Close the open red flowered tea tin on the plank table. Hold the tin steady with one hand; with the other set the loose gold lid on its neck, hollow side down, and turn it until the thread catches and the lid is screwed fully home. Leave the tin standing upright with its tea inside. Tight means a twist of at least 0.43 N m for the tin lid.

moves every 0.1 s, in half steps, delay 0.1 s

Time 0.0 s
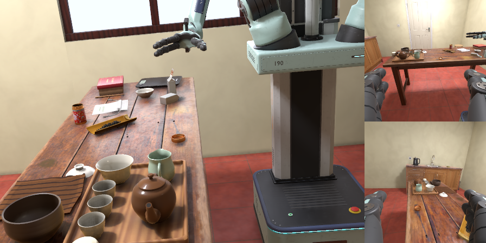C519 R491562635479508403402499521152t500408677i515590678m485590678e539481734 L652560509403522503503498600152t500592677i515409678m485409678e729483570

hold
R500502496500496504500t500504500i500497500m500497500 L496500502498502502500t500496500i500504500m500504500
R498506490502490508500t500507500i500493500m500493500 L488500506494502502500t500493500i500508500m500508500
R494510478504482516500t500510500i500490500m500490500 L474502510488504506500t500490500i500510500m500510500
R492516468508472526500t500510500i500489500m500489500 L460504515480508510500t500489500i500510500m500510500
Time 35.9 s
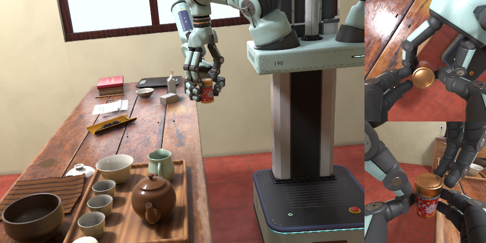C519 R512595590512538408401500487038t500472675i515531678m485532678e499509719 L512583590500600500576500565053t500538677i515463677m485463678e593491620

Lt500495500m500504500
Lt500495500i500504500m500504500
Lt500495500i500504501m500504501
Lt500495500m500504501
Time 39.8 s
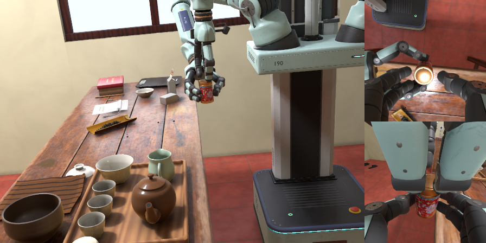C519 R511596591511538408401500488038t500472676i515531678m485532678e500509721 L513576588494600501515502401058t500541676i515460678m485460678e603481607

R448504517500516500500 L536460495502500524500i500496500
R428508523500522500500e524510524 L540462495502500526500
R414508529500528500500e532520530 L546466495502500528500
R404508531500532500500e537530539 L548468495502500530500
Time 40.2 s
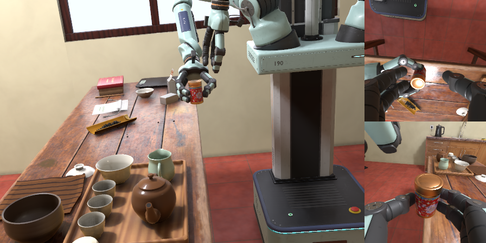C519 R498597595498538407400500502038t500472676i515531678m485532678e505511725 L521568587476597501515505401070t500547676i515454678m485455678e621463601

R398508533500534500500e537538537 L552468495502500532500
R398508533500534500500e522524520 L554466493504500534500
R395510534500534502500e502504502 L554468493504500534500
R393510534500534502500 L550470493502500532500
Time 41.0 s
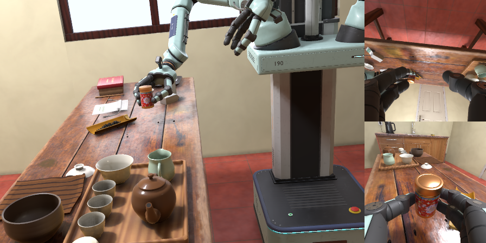C519 R453601608455537419412500548038t500472675i515531678m485532678e504514725 L539555585439579502511512401070t500547676i515454678m485455678e654449592

R393510534502534500500e465492463
R394508532500536500500e463494461 L500500502
R396508530500536500500e459494455
R396510530502534500500e459496453
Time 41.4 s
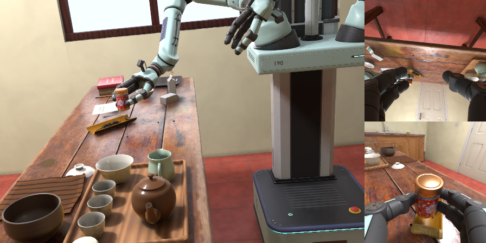C519 R429603615437537432427500568038t500472675i515531678m485532678e497513718 L539555585439579502512512401070t500547676i515454678m485455678e653449592

R394508530502534502500e459500451
R396510528500534500500e459502449
R398510529500534500500e461504449
R404512527502534500500e461512447
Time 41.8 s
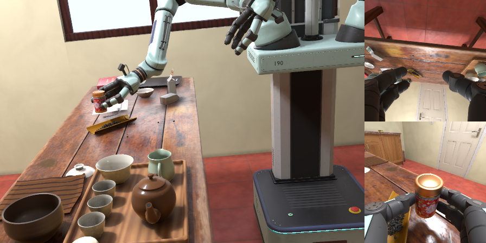C519 R406606622422537449445501584038t500472675i515531678m485532678e489514708 L539555585439579502512512401070t500547676i515454678m485455678e653449592

R420520523502528500500e465520451
R438526515500520500500
R462534511500514500500
R480536506502508500500
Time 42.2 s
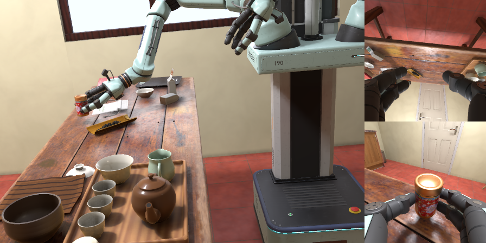C519 R390611627415537464461501592038t500472675i515531678m485532678e483520701 L539556585439579502512512401070t500547676i515454678m485455678e653449592

R494532500
R500522500
R500512500
R502506500
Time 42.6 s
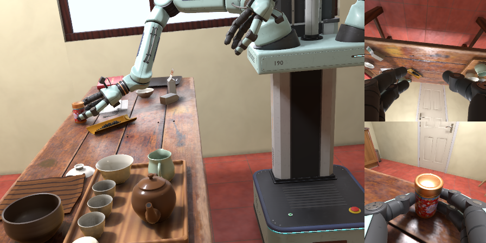C519 R388617627414538466463500593038t500472675i515531678m485532678e482524699 L539555585439579502512512401070t500547676i515454678m485455678e653449592

R502502498
hold
hold
R502500500t500526489i500478493m500476493
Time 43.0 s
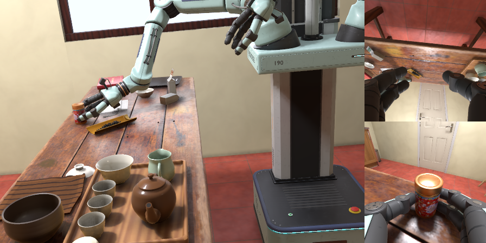C519 R388617627414538466463499593038t500472675i515531678m485532678e482524699 L539555585439579502512512401070t500547676i515454678m485455678e653449592

Rt500512496i500490497m500489497
R502502500t500499500i500500501m500500501
Ri500501500m500501500
hold
R502500502t500500499i500500499m500500499
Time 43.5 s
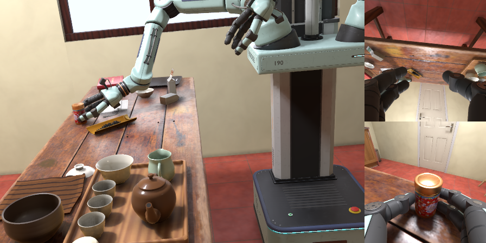C519 R388617627414538466463499593042t500469676i515533679m485535679e482525699 L539555585439579502512512401070t500547676i515454678m485455678e653449592

R506496502t500499500i500501500m500501500
R512490504t500494500i500505500m500505500
R524480508t500488501i500510500m500509500
R534470514t500486500i500511499m500511499
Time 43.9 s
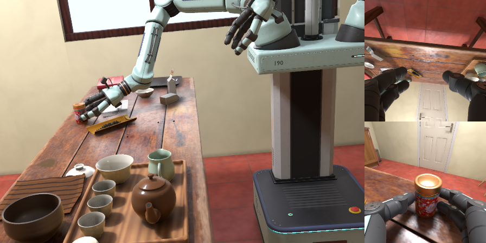C519 R391616628414538466463500593051t500464676i515537679m485538679e483522701 L539555585439579502512512401070t500547676i515454678m485455678e653449592

R546460519500500498500t500487500i500511499m500511499e522450526
R556450521502500494500t500488501i500510500m500510500e526432524
R562436525504500490500t500490501i500509500m500508500
R566426527504500486500
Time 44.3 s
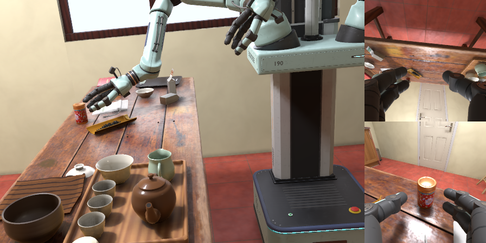C519 R403605633415542467463500593079t500449677i515550678m485550678e488507705 L539555585439579502512512401070t500547676i515454678m485455678e653449592

R564428525504500482500t500497500
R556434521506500482500
R540450515506500486500
R526468508504500490500e526442486
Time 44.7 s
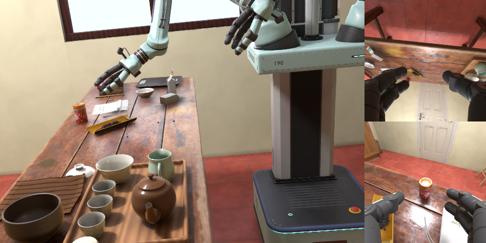C519 R415592638421552469463500593085t500446677i515553678m485553678e496482702 L539555585439579502512512401070t500547676i515454678m485455678e653449592

R512486506
R502494502
hold
hold
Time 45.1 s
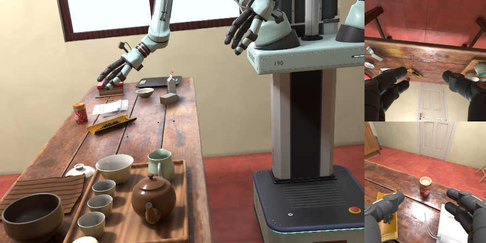C519 R416590638422554469464500593085t500446677i515553678m485553678e498479701 L539555585439579502512512401070t500547676i515454678m485455678e653449592

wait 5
R502500500
hold
hold
hold
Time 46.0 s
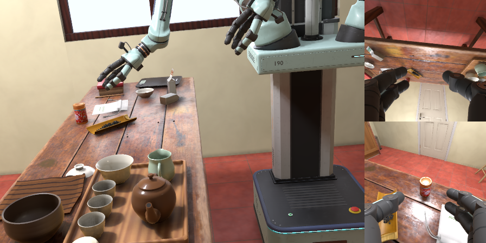C519 R416590638422554469463500593085t500446677i515553678m485553678e498479702 L539555585439579502512512401070t500547676i515454678m485455678e653449592

hold
hold
hold
hold
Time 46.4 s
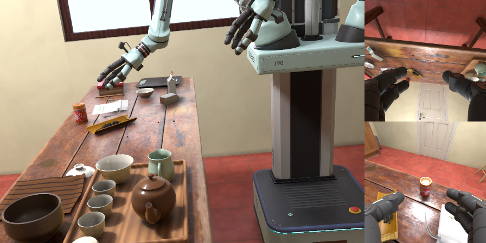C519 R416590638422554469463500593085t500446677i515553678m485553678e498479702 L539555585439579502512512401070t500547676i515454678m485455678e653449592

done
